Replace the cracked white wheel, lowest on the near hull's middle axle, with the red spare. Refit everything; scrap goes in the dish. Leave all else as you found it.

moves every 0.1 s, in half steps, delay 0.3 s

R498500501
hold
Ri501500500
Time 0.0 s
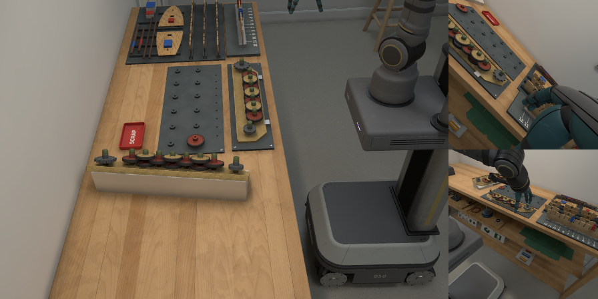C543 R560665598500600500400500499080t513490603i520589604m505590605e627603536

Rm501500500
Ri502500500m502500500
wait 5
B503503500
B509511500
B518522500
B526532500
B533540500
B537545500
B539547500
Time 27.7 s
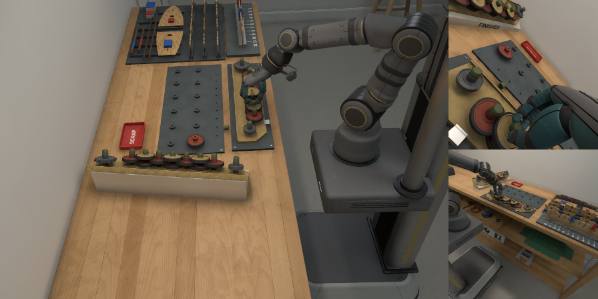C543 R514696515500600500400500496009t513528604i520550605m505549605e605628482

R486472499
R466454498
R435464495
R407496493
R392536491
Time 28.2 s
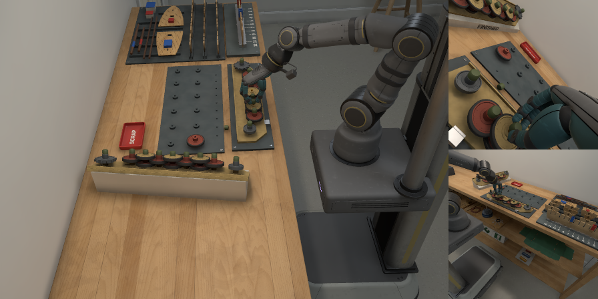C543 R513693515500600500400500496008t513529605i520551605m505549605e604628482

R390562492
R404570493
R428564493
R454548495
R476526497
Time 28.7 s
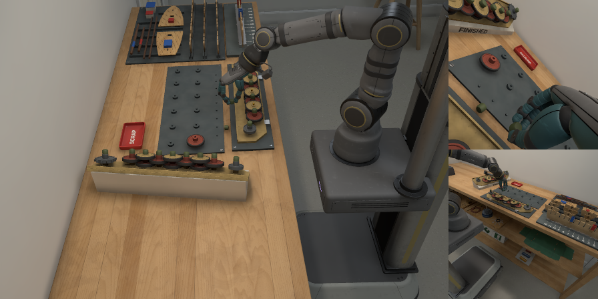C543 R495695513501600500400501496008t513529604i520551605m505549605e591625492

hold
hold
R500502500
hold
hold
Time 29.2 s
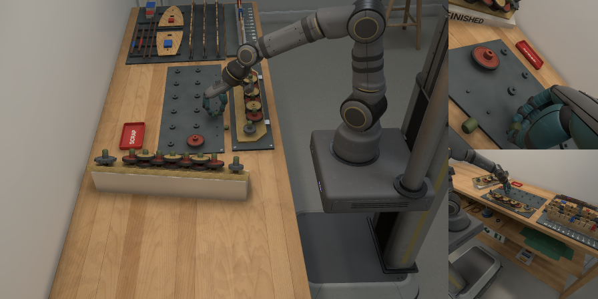C543 R485704512500600500400501496008t513529604i520551605m505549605e581626499

R501504502
R501508502
R501512502
R501512502
R500512500t501505499i500497499
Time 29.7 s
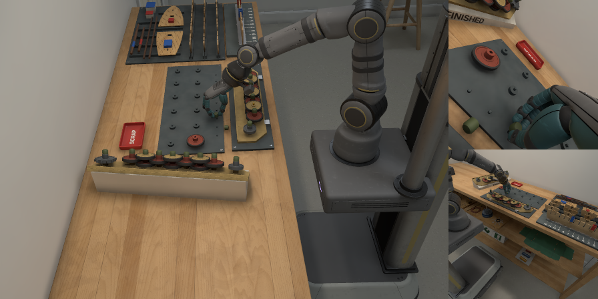C543 R486705512500600500400500496008t513529604i520551605m505549605e581626499

R500510500t501504499
Rt500501500i500499500m500499500
Rt500499500i500501500m500501500
Ri500502500m500502500
Rt500498500i500503500m500502500
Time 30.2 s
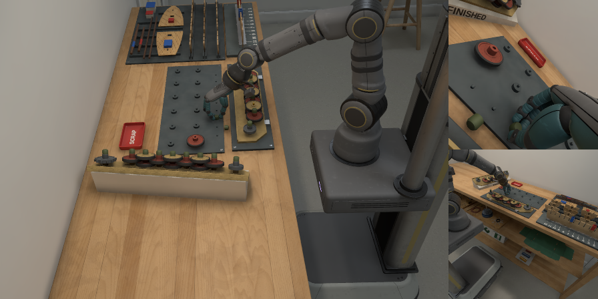C543 R486707512500600500400500496008t513528605i520550605m505549605e580626500

Rt500497500i499503500m500503500
Rt500493500i499506500m500506500
Rt500492500i500506500m500507500
Rt500492500i500506500m500507500
Ri501504500
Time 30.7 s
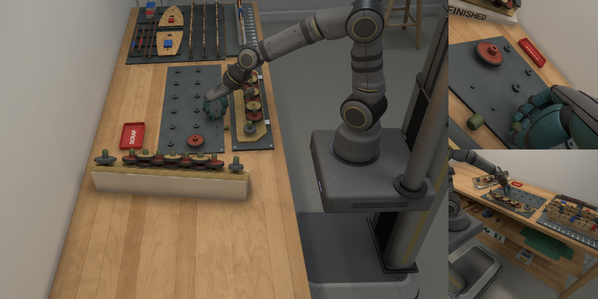C543 R486707512500600500400500496012t513527604i520553605m505552605e580626500

R498500501t500499500
R498488501t500502500
R498474501
R500460500i500498500m500498500
R500458500
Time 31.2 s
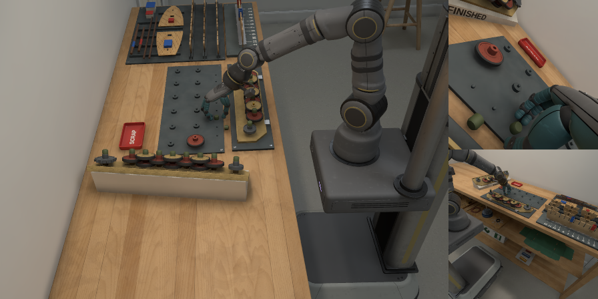C543 R486707512500600500400500496026t513520604i520559605m505559605e580626500

R498470501
hold
R498496501i500499500m500499500
hold
hold
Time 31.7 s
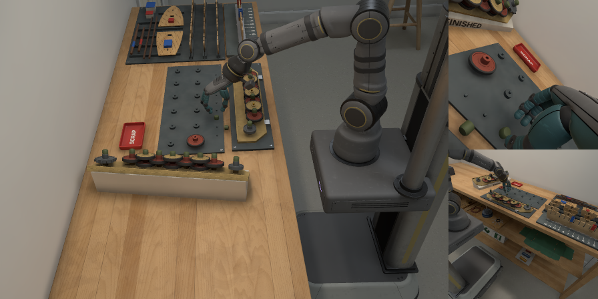C543 R486700512500600500400500496023t513522604i520557605m505557605e582625498

Rt500499501i500502501m500499500
Rt500493501i499510502m499494497
Rt500481502i497521502m499484482
Rt500473499i495527499m500482468
Rt500474497i494523496m501488465
Rm501495474
Ri497505498m500498489
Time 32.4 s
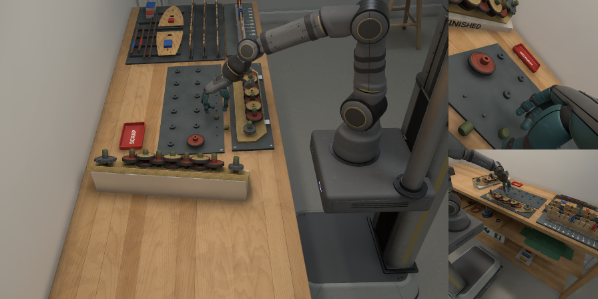C543 R486700512500600500400500496035t513511607i519571608m504545595e582625498

Rm500499495
hold
Rt500505501i500498500
R502500499500492500500t500513502i500492501m500500499
R502500496500484500500t500517501i500488500
R503500495500474500500t500514500i500491499
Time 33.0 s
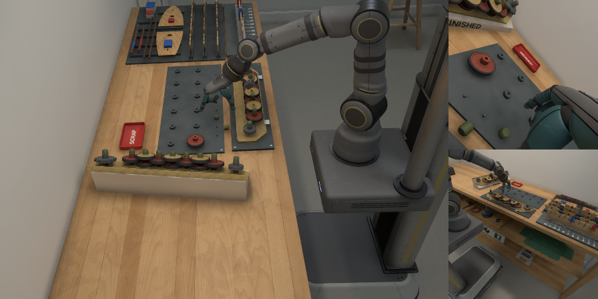C543 R486700512500600500400500496059t513490603i513587605m505536563e582625498

R505500493500470500500t500511500
R505500493500466500500t500511500i500494499
R505500490500464500500t500508500i500490500
R505500490498462501500t500510500i500487500
R505500490498460501500t500503500i500490500
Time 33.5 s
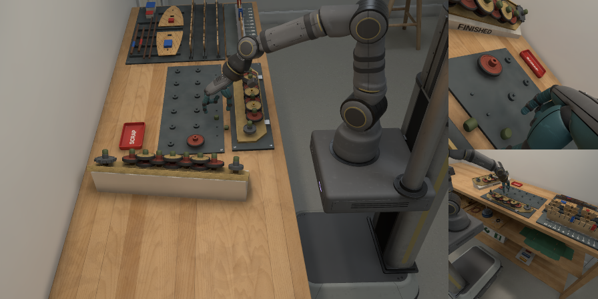C543 R486700511500600500401500484035t513507604i513573605m505537563e582625498

R506502492500458500500t500502500i500495500
R508502491500458500500t500503500i500497500
R506502489499456498500t500502500
R506502489499456498500t499500500i500499500
R506502489500454500500t500501500i500499500
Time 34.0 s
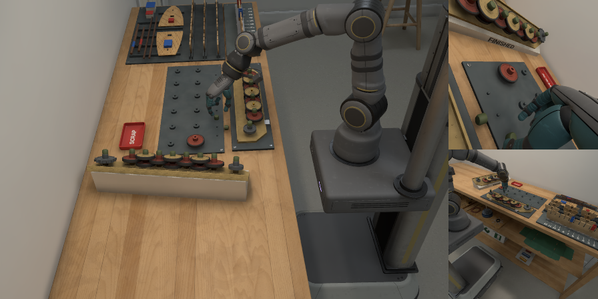C543 R488700509500600500410500456018t513517605i513560605m505536562e580626501

R506502489500454500500t500505499i500494499m500500498
R506502489500454500500t500501500i499499500m500501500
R506504489500456500500t500501500m500500501
R509504489499456498500m500500501
R506504489499456498500
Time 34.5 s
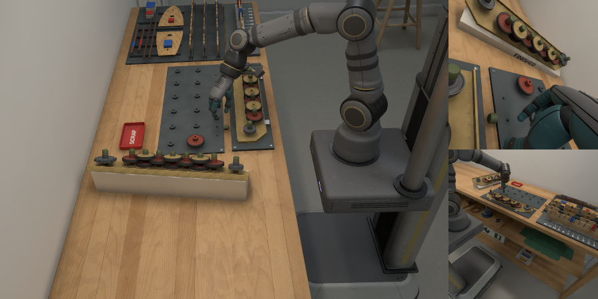C543 R489701507500600500430500429015t513519604i513558605m505536562e576627505

R506504489500456500500i500501500e480510525
R506504489500458500500
R508504491500460500500
R505504490500462500500
R505504490500464500500
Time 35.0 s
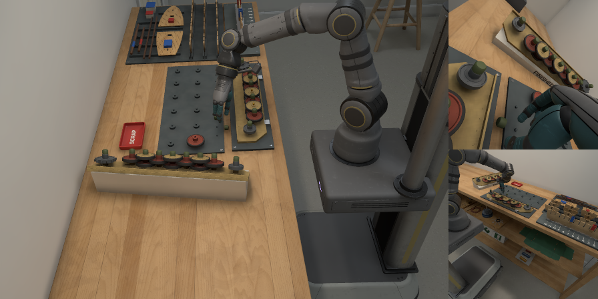C543 R491702504500600500457500410014t513520604i512558605m505536562e570629509

R506504492500466500500
R506502492500468500500
R505504493500470500500
R502502496500478500500
hold
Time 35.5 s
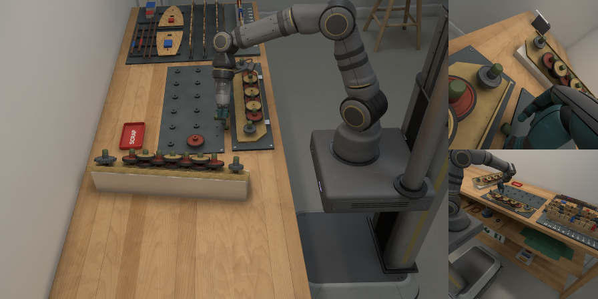C543 R493702502499600500484500401015t513520604i513559605m505536562e566631512

hold
hold
R500508500
R500516500
R499522498
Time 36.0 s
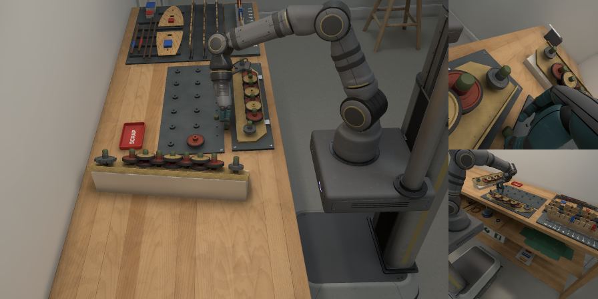C543 R493703501500600500499500400015t513520604i513559605m505536562e564633514

R499522498
R499520498
R500518500
hold
hold
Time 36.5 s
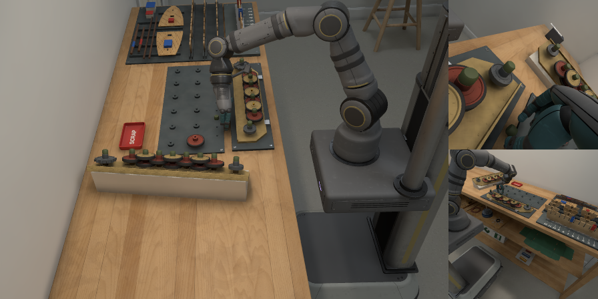C543 R493707501500600500499500400015t513520604i513559605m505536562e563633514

hold
R500500500t500503500i500497500
Rt500505500i500495500
Rt500505500i500495500
Rt500504500i500495500
Rt500504500i501495500
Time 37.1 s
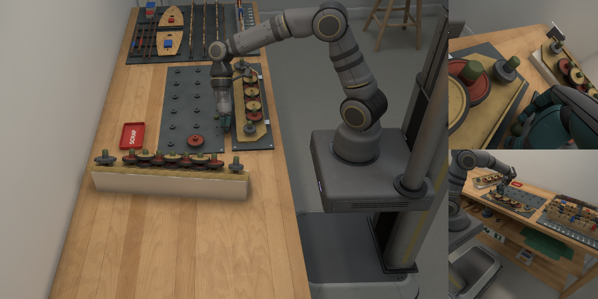C543 R493708501500600500499500400014t513521604i513558605m505536562e562634515

Rt500504500i501495500
Rt500504500i501494500
Rt500501499i500497499
Rt500505498i500494498m500500498
Rm500500497
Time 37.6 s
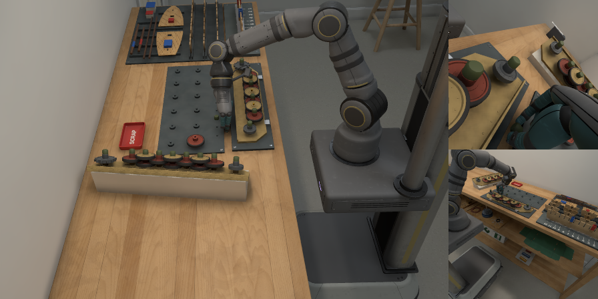C543 R493708501499600500498500400004t513527605i513552606m505536562e563634515

Rt500506499
Rm500500497
hold
Rm500500498
hold
